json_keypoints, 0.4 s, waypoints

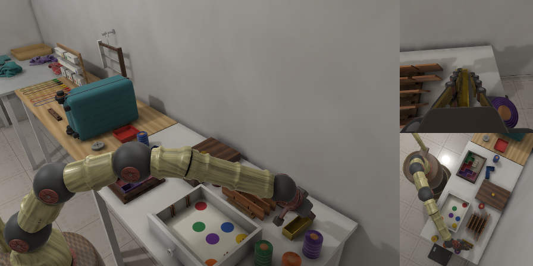R 730 -570 71, 61 -9 -79, -14 -99 0, 20. Base. Camera -39 -839 880, 60 60 -52, 68 -73 -6
{"arm": {"points": [657.5, -559.3, 166.2, 733.2, -549.9, 71.4, 727.6, -589.5, 71.4]}, "base": [0.0, 0.0, 0.000]}

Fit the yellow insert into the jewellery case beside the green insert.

{"arm": {"points": [656.6, -560.9, 131.8, 733.3, -553.0, 37.7, 727.2, -592.6, 37.9]}, "base": [0.2, 0.2, 0.000]}
